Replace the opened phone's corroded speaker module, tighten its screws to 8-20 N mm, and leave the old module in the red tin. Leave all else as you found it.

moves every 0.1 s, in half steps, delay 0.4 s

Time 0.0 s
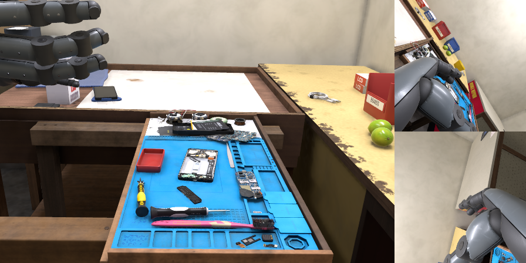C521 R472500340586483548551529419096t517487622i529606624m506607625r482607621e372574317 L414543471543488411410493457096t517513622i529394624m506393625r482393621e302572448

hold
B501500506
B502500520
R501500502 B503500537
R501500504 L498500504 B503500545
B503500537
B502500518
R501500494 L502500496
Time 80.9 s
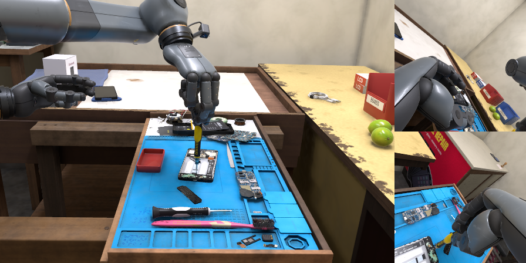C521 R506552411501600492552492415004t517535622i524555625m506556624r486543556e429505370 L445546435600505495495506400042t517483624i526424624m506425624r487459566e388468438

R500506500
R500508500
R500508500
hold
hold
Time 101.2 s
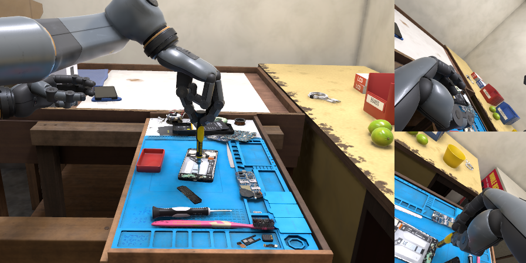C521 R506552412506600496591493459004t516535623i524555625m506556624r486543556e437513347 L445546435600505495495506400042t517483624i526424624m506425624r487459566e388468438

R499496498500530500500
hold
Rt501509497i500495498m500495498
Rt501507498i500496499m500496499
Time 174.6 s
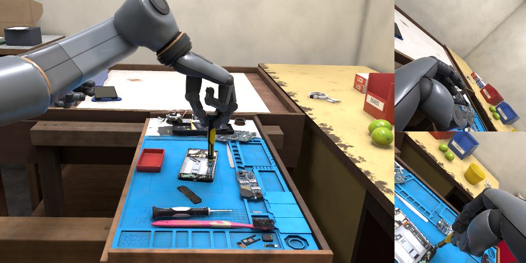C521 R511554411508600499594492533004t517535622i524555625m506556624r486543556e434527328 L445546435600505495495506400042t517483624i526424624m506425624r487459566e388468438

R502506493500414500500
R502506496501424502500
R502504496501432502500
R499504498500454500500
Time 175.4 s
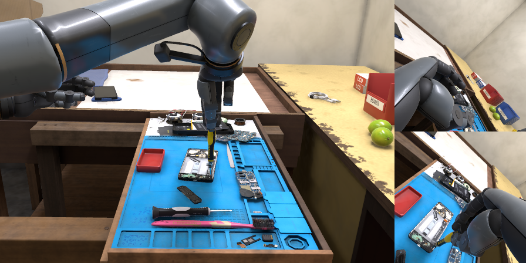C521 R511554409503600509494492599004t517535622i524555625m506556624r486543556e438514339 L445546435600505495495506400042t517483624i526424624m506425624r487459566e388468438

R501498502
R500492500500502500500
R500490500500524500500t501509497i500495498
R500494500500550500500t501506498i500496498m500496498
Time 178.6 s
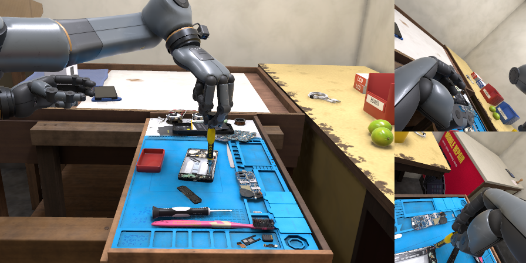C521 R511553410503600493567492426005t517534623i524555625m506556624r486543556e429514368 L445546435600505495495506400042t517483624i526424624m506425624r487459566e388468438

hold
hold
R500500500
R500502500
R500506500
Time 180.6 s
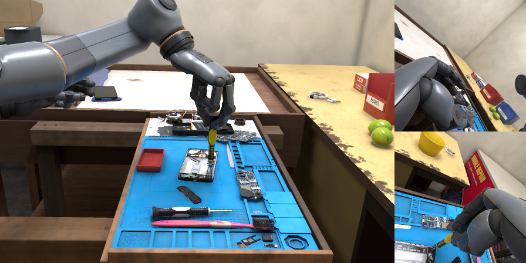C521 R512554411507600494594492468004t517535623i524555625m506555624r486543556e433526349 L445546435600505495495506400042t517483624i526424624m506425624r487459566e388468438

R499506496500390500500
R499506496500394500500
R501506494500398500500
R501506494501406502500
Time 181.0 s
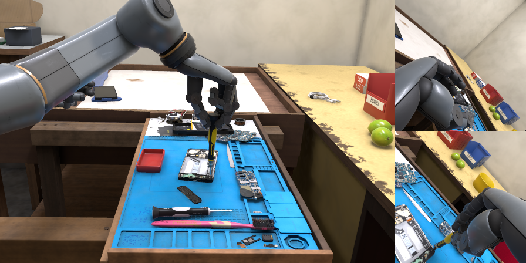C521 R511554411508600501588493547004t517535623i524555625m506555624r486543556e434529329 L445546435600505495495506400042t517483624i526424624m506425624r487459566e388468438

R500506497501418502500
R500504497500430500500
R499504498500436500500
R497504500501458502500
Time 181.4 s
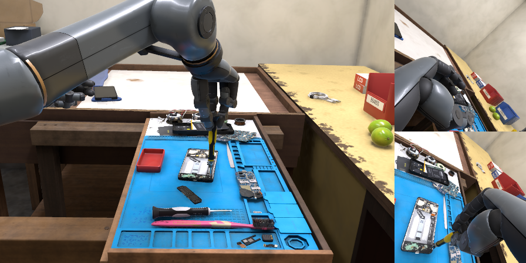C521 R511554410506600506533493594004t517535623i524555625m506555624r486543556e436523328 L444546435600505495495506400042t517483624i526424624m506425624r487459566e388468438

hold
R502504499500496500500
hold
R500504500
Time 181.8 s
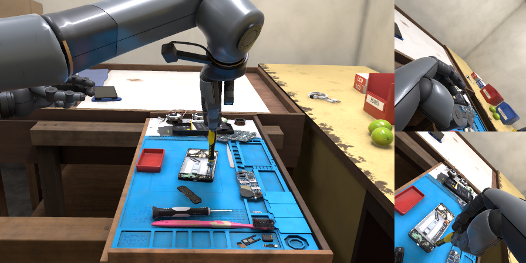C521 R511554410502600508491492599004t517535623i524555625m506555624r486543556e437514342 L445546435600505495495506400042t517483624i526424624m506425624r487459566e388468438

hold
hold
R500496500m500494497
R502490499500504500500
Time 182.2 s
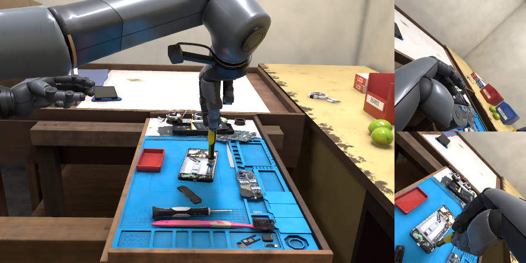C521 R511554410502600509489492599004t517535623i524555625m506555624r486543556e437513343 L445546435600505495495506400042t517483624i526424624m506425624r487459566e388468438

R503490500500528500500t500508497i500495498m500495497
R500496500498552501500t500506498i500496498m500496498
R496500501500562500500t500507498e492540422
R497500502500572500500t501509497e486546440
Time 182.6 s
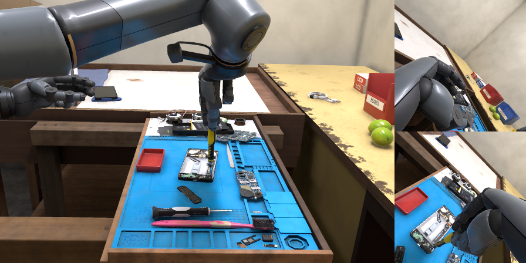C521 R511553410502600508490492599004t517535623i524555625m506555624r486543556e437513342 L445546435600505495495506400042t517483624i526424624m506425624r487459566e388468438

R498500504500590500500t501511497i500495499m500495498e478566472
R499500506502604499500
R501498504502610499500i500494498
R500500503502612499500m500494497
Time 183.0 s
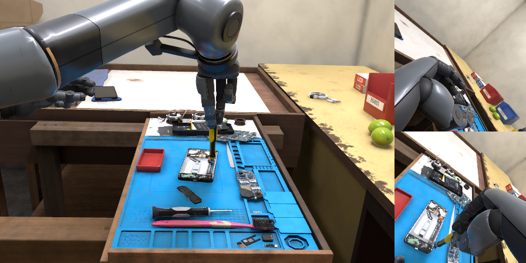C521 R511552410505600505534493594004t516534623i524555624m506555624r486543556e436522328 L445546435600505495495506400042t517483624i526424624m506425624r487459566e388468438

R502498503502614499500
R502498503500614500500
R502498503498614501500
R501500502497606500500
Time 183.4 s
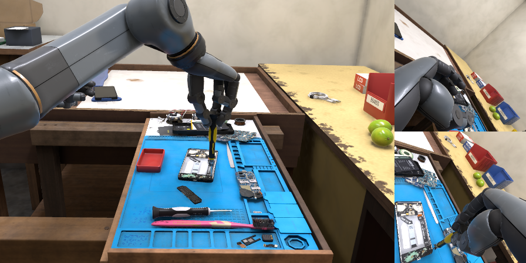C521 R511552410508600501590493542004t517535623i524555625m506555624r486543556e433531330 L445546435600505495495506400042t517483624i526424624m506425624r487459566e388468438

R500500503497588500500e488450607
R498502501498574501500e489434593
R499498498498564501500
R500496497499538498500e484454561
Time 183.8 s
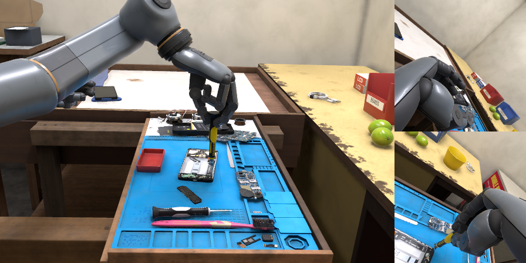C521 R512552411506600495593493463004t517535623i524555624m506555624r486543556e431528352 L445546435600505495495506400042t517483624i526424624m506425624r487459566e388468438

R497498500500514500500
R499498498500502500500t501509498i500496499m500495498
Rt501507498m500496498
R500502500
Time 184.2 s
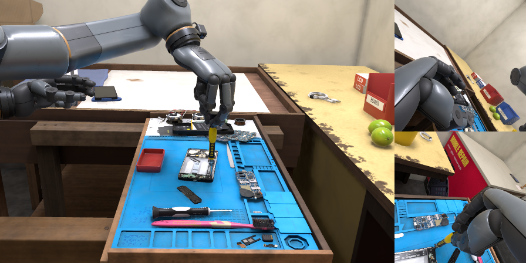C521 R512552411503600492568492427004t517535623i524555624m506555624r486543556e428516369 L445546435600505495495506400042t517483624i526424624m506425624r487459566e388468438

R500506500
R500510500t500507498
R500510500
R500508500
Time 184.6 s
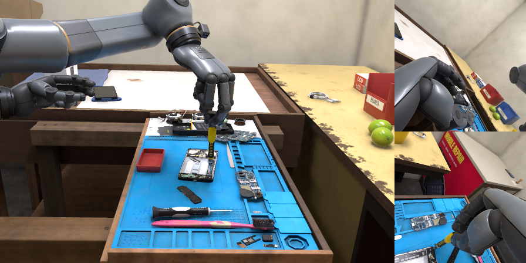C521 R512552410503600492567492426004t517534623i524555625m506555624r486543556e428515369 L445546435600505495495506400042t517483624i526424624m506425624r487459566e388468438

hold
Rt501508497i500496498
Rt501510497i500495498m500495498
Rt501511497
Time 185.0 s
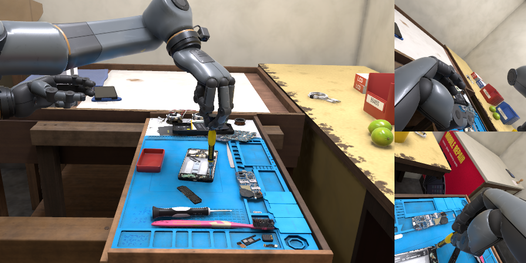C521 R512554410504600492567492427004t516534623i524555625m506555624r486543556e428516369 L445546435600505495495506400042t517483624i526424624m506425624r487459566e388468438

Rt501511497
R500502500i500494498
R500498500
R500492500
Rt501508497i500495498
R498496501t501506498i500496498m500496498
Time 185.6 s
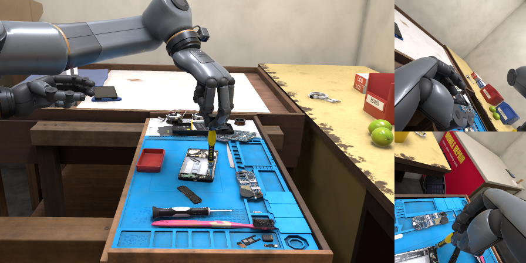C521 R512554410504600492567492427004t517535623i524555625m506555624r486543556e428516369 L445546435600505495495506400042t517483624i526424624m506425624r487459566e388468438

hold
hold
Ri500496499
hold
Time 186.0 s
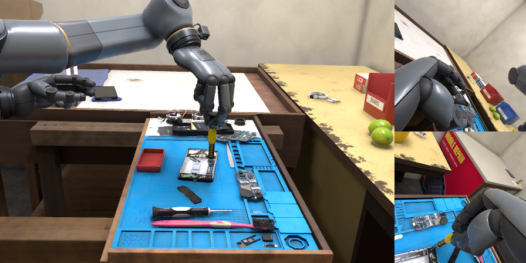C521 R512553411503600492567492427004t517534623i524555624m506555624r486543556e428515369 L445546435600505495495506400042t517483624i526424624m506425624r487459566e388468438

hold
R497500500
hold
hold
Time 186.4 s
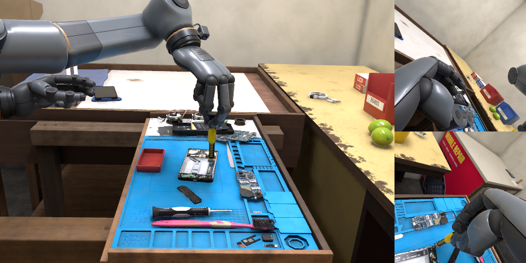C521 R512553411503600492567492427004t517534623i524555624m506555624r486543556e428515370 L445546435600505495495506400042t517483624i526424624m506425624r487459566e388468438

R500498500
hold
hold
R501500502
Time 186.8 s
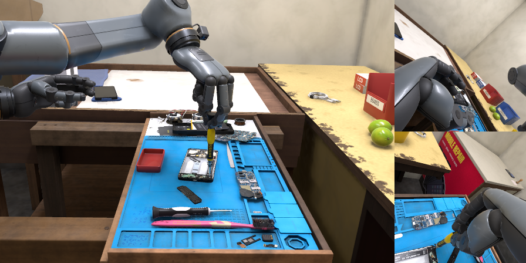C521 R511553410503600492567492426004t517534623i524555625m506555624r486543556e428516369 L445546435600505495495506400042t517483624i526424624m506425624r487459566e388468438

hold
R500498503
hold
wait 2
R500502497
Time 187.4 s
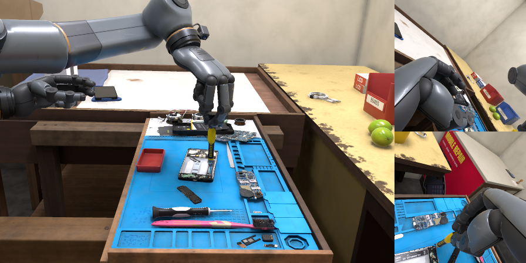C521 R511553411503600492567492427004t517534623i524555625m506555624r486543556e427515370 L445546435600505495495506400042t517483624i526424624m506425624r487459566e388468438

hold
hold
R500500500
hold
hold
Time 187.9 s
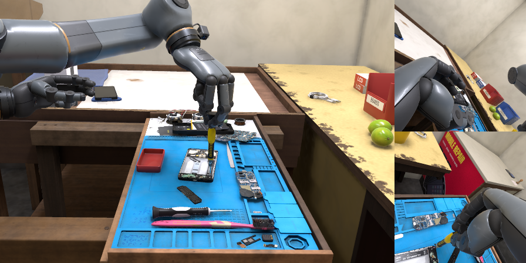C521 R512553411503600492567492427004t517534623i524555625m506555624r486543556e428515370 L445546435600505495495506400042t517483624i526424624m506425624r487459566e388468438

R500500500
R500502500
R500504500
R500506500
hold
Rt500509497
Rt500510497i500495498m500496498
Rt500511497m500495498
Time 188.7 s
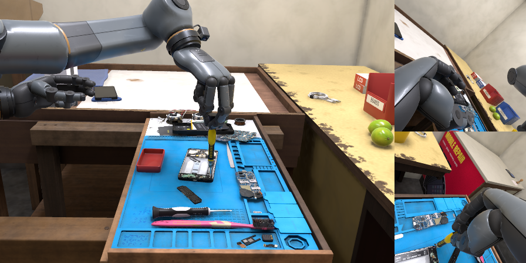C521 R512554411503600492567492427004t517534623i524555625m506555624r486543556e427515370 L445546435600505495495506400042t517483624i526424624m506425624r487459566e388468438

R498506501498496501500i500494498
R498506501498472501500
R498506501501448502500e519566424
R500504497501436502500
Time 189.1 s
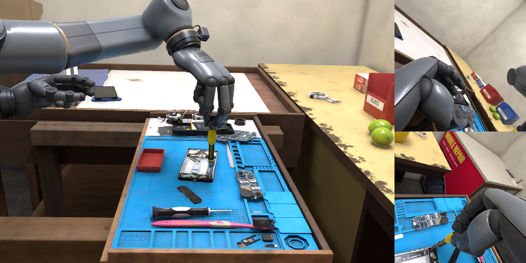C521 R512554411504600492567492426004t516535623i524555624m506555624r486543556e427515370 L445546435600505495495506400042t517483624i526424624m506425624r487459566e388468438

R500504497500422500500
R499504498500402500500
R496504498500390500500
R496506495500386500500
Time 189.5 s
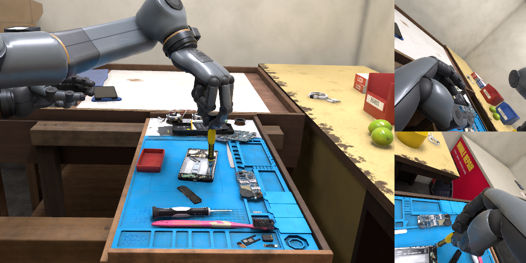C521 R511554411505600493584493446004t516535623i524555624m506555624r486543556e430525358 L445546435600505495495506400042t517483624i526424624m506425624r487459566e388468438

R496506495500386500500
R498506497500386500500
R499506496501388502500
R501506492501394502500
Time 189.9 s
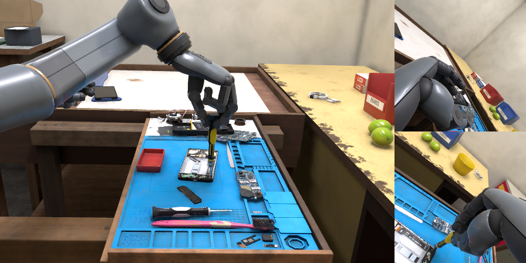C521 R511554411508600498599492515004t516535623i524555625m506556624r486543556e432533336 L445546435600505495495506400042t517483624i526424624m506425624r487459566e388468438

R502506493501402502500
R501504494500416500500
R500504497500428500500
R499504498501436502500
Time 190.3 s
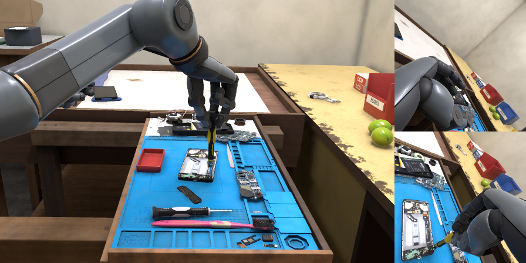C521 R511554410507600504556493582004t516535623i524555625m506556624r486543556e434528328 L444546435600505495495506400042t517483624i526424624m506425624r487459566e388468438

R497504500501460502500t502511497m500494497
R498504501
hold
hold
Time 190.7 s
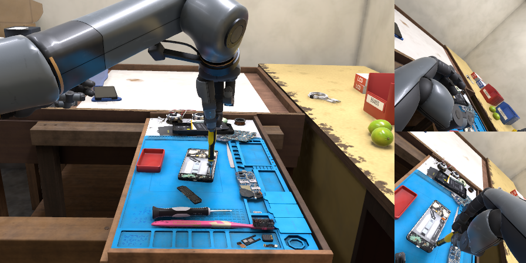C521 R511554409503600507501493600004t516535623i524555625m506556624r486543556e437517340 L445546435600505495495506400042t517483624i526424624m506425624r487459566e388468438

R500496500
R500490500500504500500
R501490502500526500500t501509497i500495498m500495498
R498496501500552500500t501507498i500496499m500496499
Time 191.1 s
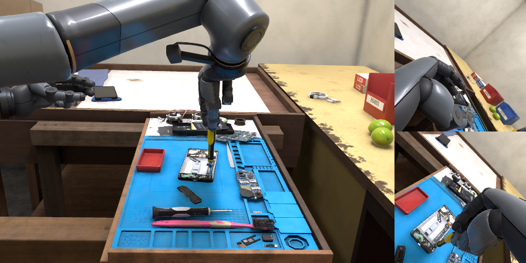C521 R510554409502600508489492599004t517535623i524555625m506555624r486543556e437515343 L445546435600505495495506400042t517483624i526424624m506425624r487459566e388468438

R497500500500564500500m500496498
R498500501500576500500t501509497i500495498
R498500504500590500500t501510497i500494498m500494497
R498500507503600500500t501511496e485540484
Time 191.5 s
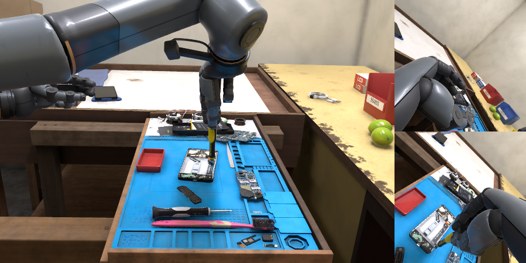C521 R511552410503600507503493600004t517535623i524555625m506556624r486543556e436520335 L445546435600505495495506400042t517483624i526424624m506425624r487459566e388468438

R499498508503608500500
R501500507502612499500
R502500506499614498500
R504500505500614500500
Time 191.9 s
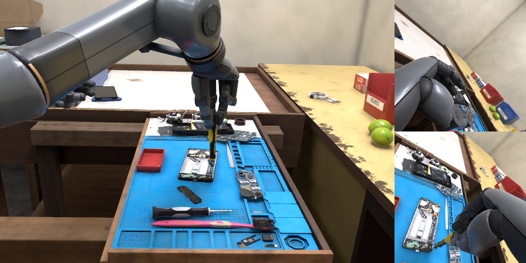C521 R511552410507600504559493581004t517535623i524555625m506555624r486543556e433529326 L445546435600505495495506400042t517483624i526424624m506425624r487459566e388468438

R504498505500614500500
R501498502498604501500
R501498502497586500500e488448601
R501502502497572500500e487436590
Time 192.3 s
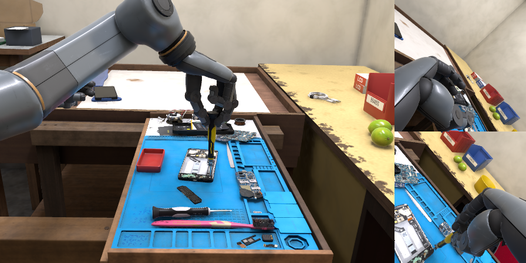C521 R511552411508600498599492512004t517535623i524555625m506555624r486543556e432531340 L445546435600505495495506400042t517483624i526424624m506425624r487459566e388468438

R500500500498562501500e484426589
R499496498500540500500
R499494498500516500500
R499500496t501508498i500495498m500495498
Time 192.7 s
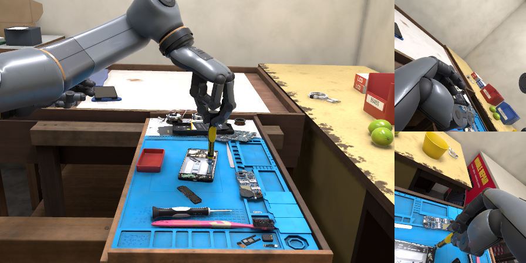C521 R512553411505600494583492445004t517535623i524555625m506555624r486543556e430521362 L445546435600505495495506400042t517483624i526424624m506425624r487459566e388468438

Rt501506498i500496498m500496498
R500500500
R500500503t501507498
Rm500497499
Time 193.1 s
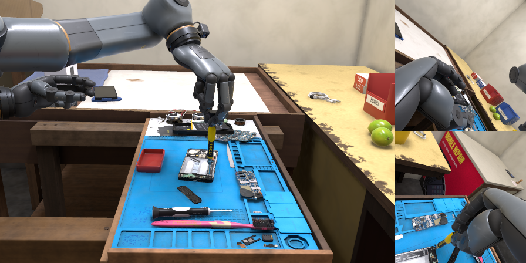C521 R512552411503600492567492426004t517535623i524555625m506555624r486543556e428515370 L445546435600505495495506400042t517483624i526424624m506425624r487459566e388468438

hold
R498502501
R500504503
R500504503
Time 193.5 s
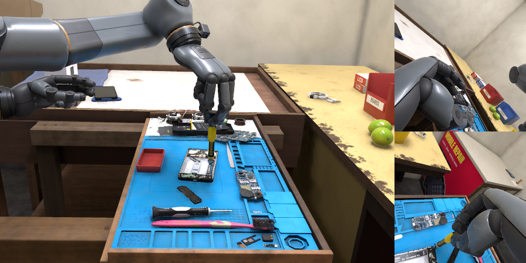C521 R512552411503600492567492427004t517534623i524555624m506555624r486543556e428514370 L445546435600505495495506400042t517483624i526424624m506425624r487459566e388468438

hold
hold
hold
R498500497
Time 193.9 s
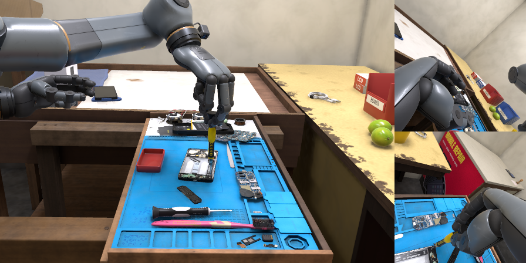C521 R512553411503600492567492427004t517534623i524555624m506556624r486543556e427514370 L445546435600505495495506400042t517483624i526424624m506425624r487459566e388468438

R496500495
R499500496
hold
hold
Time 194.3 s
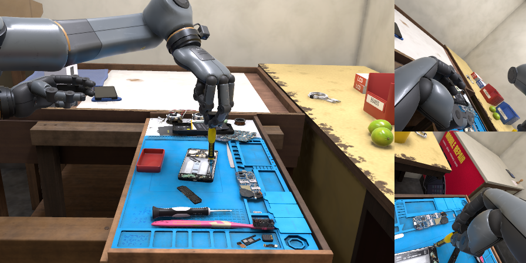C521 R511553411503600492568492427004t517534623i524555624m506556624r486543556e427515370 L445546435600505495495506400042t517483624i526424624m506425624r487459566e388468438

hold
R498502501
R500504500
R500506500
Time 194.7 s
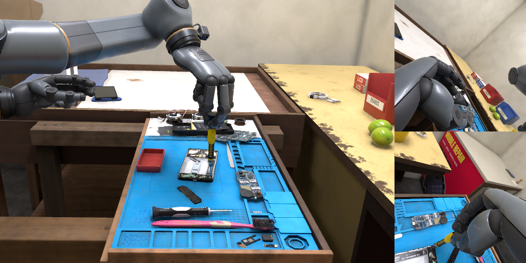C521 R511553410503600492567492427004t517534623i524555624m506556624r486543556e428515369 L445546435600505495495506400042t517483624i526424624m506425624r487459566e388468438

R500506500
hold
Rt501508498m500496498
Rt501510497m500495497
Rt501511496i500495498
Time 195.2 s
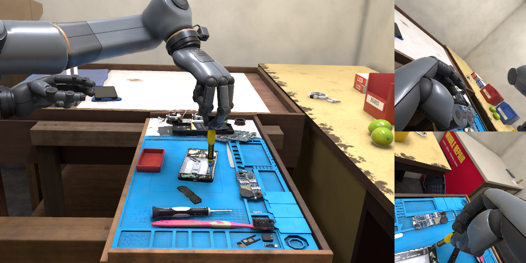C521 R511554411503600492568492427004t517534623i524555624m506555624r486543556e428516369 L445546435600505495495506400042t517483624i526424624m506425624r487459566e388468438

R500506500500496500500t501511497
R500506500500472500500e514538453
R499504498500444500500i500494498e519568421
R501504494500432500500
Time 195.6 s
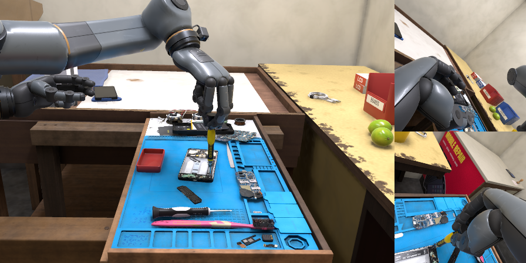C521 R511554411503600492568492427004t517535623i524555624m506555624r486543556e428516369 L445546435600505495495506400042t517483624i526424624m506425624r487459566e388468438

R502504496500416500500
R500504497498398501500
R499504496498390501500
R501504494500386500500
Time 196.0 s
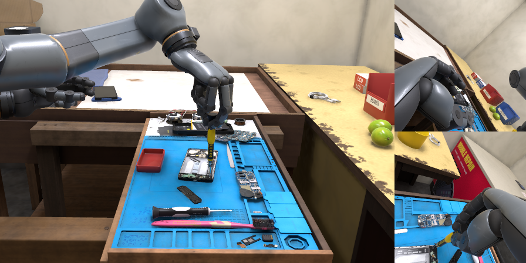C521 R511554411505600494585492448004t517535623i524555624m506555624r486543556e431526356 L445546435600505495495506400042t517483624i526424624m506425624r487459566e388468438

R501504494500386500500
R499504496500386500500
R499504496501390502500
R502504493501394502500
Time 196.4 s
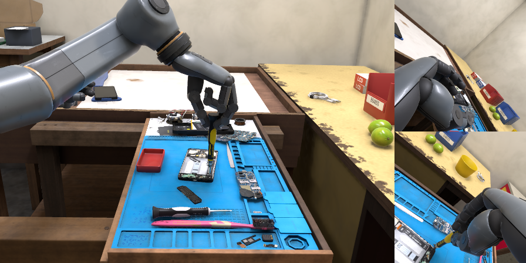C521 R511554411508600498598493519004t517535623i524555624m506556624r486543556e432532334 L445546435600505495495506400042t517483624i526424624m506425624r487459566e388468438

R503504495503406500500
R502504496503424500500
R500504497500434500500
R500504500500440500500
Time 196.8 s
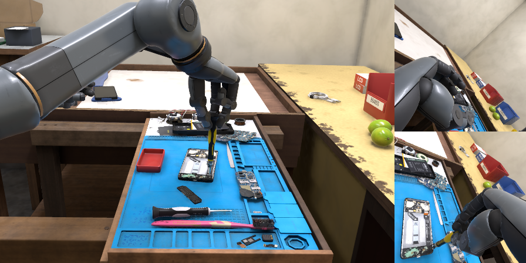C521 R511554410506600504553493584004t517535623i524555624m506556624r486543556e434527328 L445546435600505495495506400042t517483624i526424624m506425624r487459566e388468438

R498504501500462500500
hold
R500502497500498500500
hold
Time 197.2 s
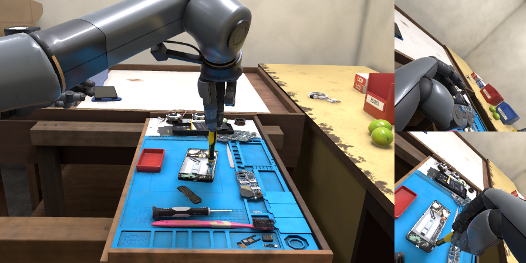C521 R511554409503600508500492600004t517535623i524555624m506556624r486543556e437516341 L445546435600505495495506400042t517483624i526424624m506425624r487459566e388468438

R502504499
hold
R500496500
R502490499500504500500
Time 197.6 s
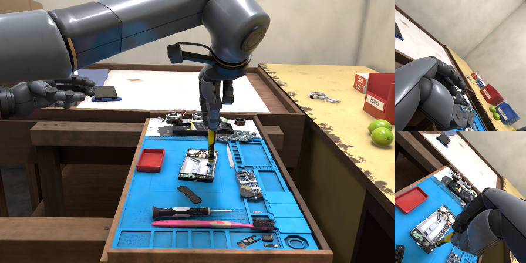C521 R511554410502600508489492599004t517535623i524555624m506556624r486543556e437514344 L445546435600505495495506400042t517483624i526424624m506425624r487459566e388468438

R503490500500526500500t500508497i500495498m500495498
R500496500500550500500t500506498i500496499m500496499
R497500500500562500500t500507498
R496500501500570500500t500509497i500495498m500495498e485554448
